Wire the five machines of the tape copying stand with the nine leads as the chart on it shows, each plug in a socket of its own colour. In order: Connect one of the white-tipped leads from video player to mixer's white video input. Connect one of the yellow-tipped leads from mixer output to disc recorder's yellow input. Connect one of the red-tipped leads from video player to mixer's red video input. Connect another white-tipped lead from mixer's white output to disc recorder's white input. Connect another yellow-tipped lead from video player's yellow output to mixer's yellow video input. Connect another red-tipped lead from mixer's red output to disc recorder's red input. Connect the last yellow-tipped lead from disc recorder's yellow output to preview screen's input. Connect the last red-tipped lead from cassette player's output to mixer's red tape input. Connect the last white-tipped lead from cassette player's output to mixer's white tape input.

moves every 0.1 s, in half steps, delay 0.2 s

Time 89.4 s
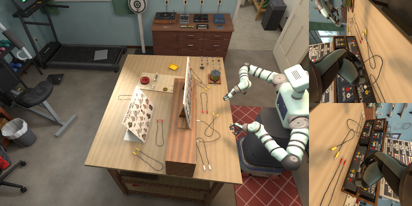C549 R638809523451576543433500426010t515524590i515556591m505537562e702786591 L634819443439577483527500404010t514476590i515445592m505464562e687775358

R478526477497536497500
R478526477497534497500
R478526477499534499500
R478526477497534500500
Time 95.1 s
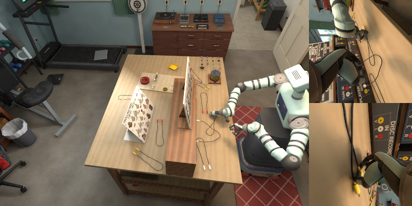C549 R620851512507582557401500513002t514528590i517548591m505537555e681803546 L634820442439577482528500404010t514476590i515445592m505464562e687775358

R503492500
R501478501500498500500 L503502503499500499500
R501462501500494500500t502506497i500493497m500501499
R503448500500488500500t501503498i499496498 L503500503
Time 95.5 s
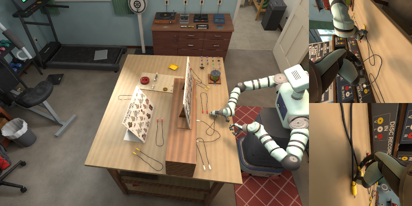C549 R620850512507582557401500513001t514529590i517548591m505537553e681803546 L633820442439578482528500404010t514476590i515445592m505464562e687775358

R503436497500482500500
R500432492503478500500
R500436486507472499500t501505498
R497442477508468500500t501504499
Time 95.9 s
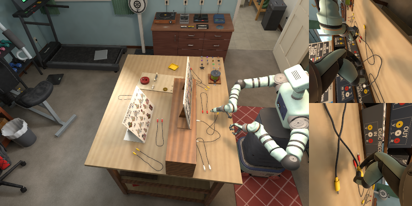C549 R620837511501582558400500502003t515528590i515548591m505538553e680798550 L634820443440578482528500404010t514476590i515445592m505464562e687775359

R496448473510468502500
R496450470511468503500e493462496
R496452470511466503500
R496452470513466504500
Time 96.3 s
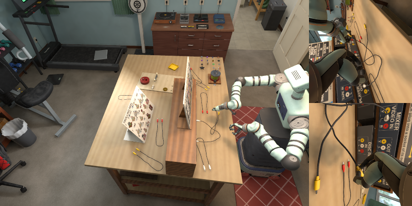C549 R618824506486577562403500478003t515528590i515548591m505538553e679791552 L634820443440578482528500404010t514476590i515445592m505464562e687775359

R496452470511468506500
R497452469510466504500
R497452469508466506500
R496452470510466507500
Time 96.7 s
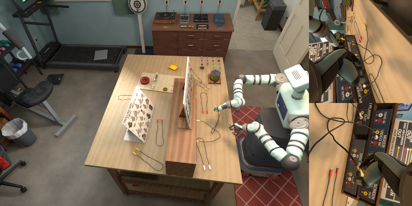C549 R616813498467571563412500453003t515528590i515548591m505538553e678784551 L634820443440578482528500404010t514476590i515445592m505464562e687775359

R496452470510468507500
R496448470510470510500
R497446472511470511500t500505498i501496498
R497440472513474516500t500506497i501495497
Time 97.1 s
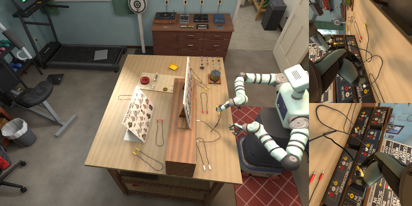C549 R614801491448564557426501432003t515528590i515548591m505538553e678779551 L634820443440578482528500404010t514476590i515445592m505464562e687775359

R497436472515480521500t500505498i501496498
R499430470518484524500i501495498e499458482
R499426470518486527500t500507497i501494497e500456480
R497426472518486527500t500504498i500496498e500462480
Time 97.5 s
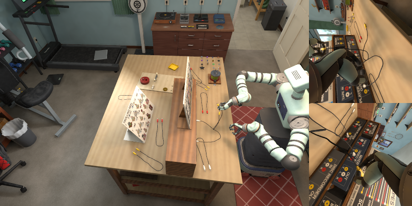C549 R613787484431549553440500420002t515528590i516548591m505538553e678773550 L634820443440578482528500404010t514476590i515445592m505464562e687775359

R497426472517486528500e502464482
R497428472517488528500t501505497i501495497e503468483
R499426473517488528500t501507497i501494497e506464486
R499428473515486530500i502493496e506464486
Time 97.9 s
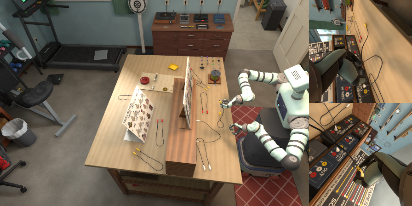C549 R611769477417526550448500414002t515528590i515548591m505538553e678764546 L634820443440578482528500404010t514476590i515445592m505464562e687775359

R499426473514486531500t501509496i502492496
R497424475514488528500i502491495
R497422477511490526500t501509496
R500422480510492524500t501510496i500490495
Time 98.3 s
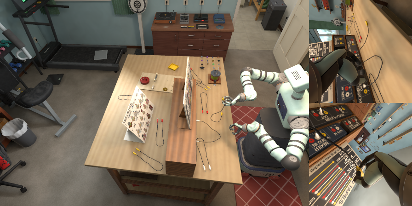C549 R610751470410501543457500410002t515528590i517548591m505538553e679757543 L634820443440578482528500404010t514476590i515445592m505464562e687775359

R500420483508492520500
R500420486507494518500e516456485
R503424489505496517500
R503432492503496511500t501509496i501492495
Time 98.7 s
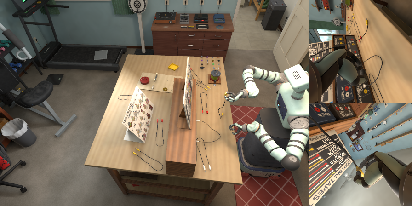C549 R608733465409483537462500407002t515528590i515548592m505538553e681750539 L634820443440578482528500404010t514476590i515445592m505464562e687775359

R501440496501498507500t501508497i501493496
R503446500t501507497i501494496
R504450501501500501500t501505498i501496497
R506450503
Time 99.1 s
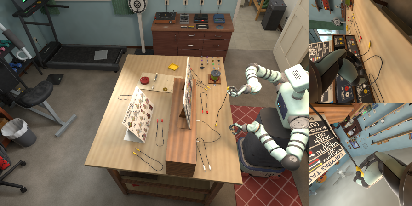C549 R608717463410475535464500407002t515528591i515548592m505538553e684742536 L634820443440578482528500404010t514476590i515445592m505464562e687775359

R506452503
R504452504t500504498i501495498
R503452506
R501460510
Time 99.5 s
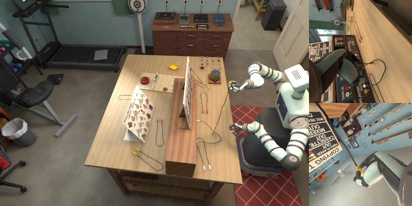C549 R608706463410475535463500407002t515528591i515548591m505538553e686737533 L634820443440578482528500404010t514476590i515445592m505464562e687775359

R501470513e513482493
R498486516e508490500
R498496518e503498506
R498500521e500502511
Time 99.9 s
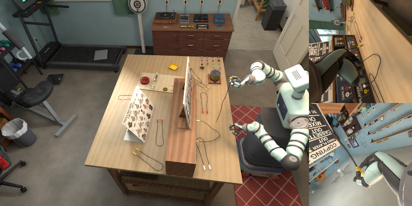C549 R608698464410474535464500407002t515528590i516548592m505538553e689732531 L634820443440578482528500404010t514476590i515445592m505464562e687775359

R498504521e500500511
R498504521
R498502521
R498502521
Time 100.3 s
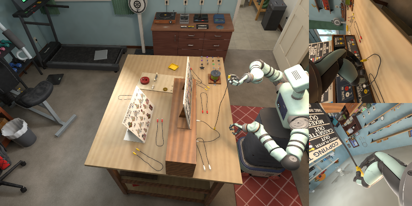C549 R606698469410474535464500407002t515528590i516548592m505538553e689732534 L634820443440578482528500404010t514476590i515445592m505464562e687775359

R498504521
R497504523
R497504520
R498506518
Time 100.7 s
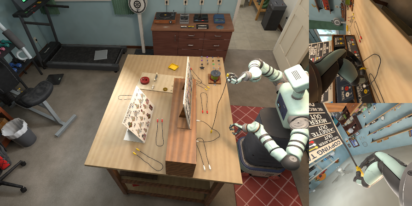C549 R605698473410474535464500407002t515528590i516548592m505538553e689733538 L634820443440578482528500404010t514476590i515445592m505464562e687775359

R498508518
R500514514
R501520510
R503522509
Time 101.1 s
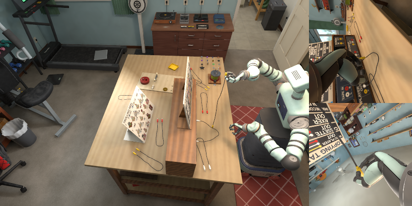C549 R604700476410474535463500407002t515528590i516548592m505538553e689734541 L634820443440578482528500404010t514476590i515445592m505464562e687775359

R504520504
R504516501
R504516501
R504518501
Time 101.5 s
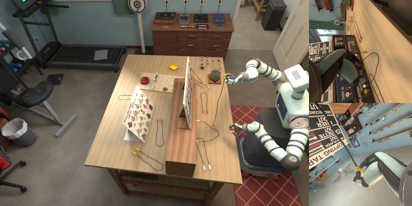C549 R603704477410474535463500407002t515528590i516548592m505538553e688736543 L634820443440578482528500404010t514476590i515445592m505464562e687775359

R506522506
R511532511499500499500
R520544517497500494500
R529554527497500491500t500505498i501495497
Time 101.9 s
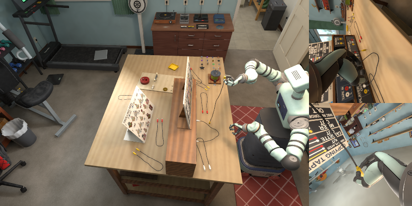C549 R604708478410475535464500407002t515528590i516548592m505538553e687738545 L634820442440578482528500404010t514476590i515445592m505464562e687775359

R538564533496500490500t500506497i501494496e504516547
R541570539493500484500t500507497i501493496e508516551
R539568537493500482500t501508496i502492495e511514548
R524542524496500487500t501509496i502491495e507508527
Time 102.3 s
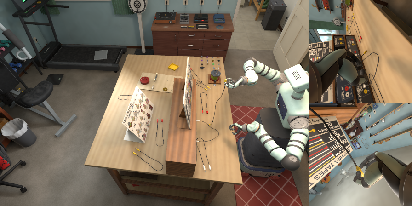C549 R610721483408482535464500407002t514528590i515548591m505538553e687743554 L634820443440578482528500404010t514476590i515445592m505464562e687775359

R508516509t501510495i502490494
Rt501508497i501491495
Rt501505498i499494497
Rt501504499i498495497
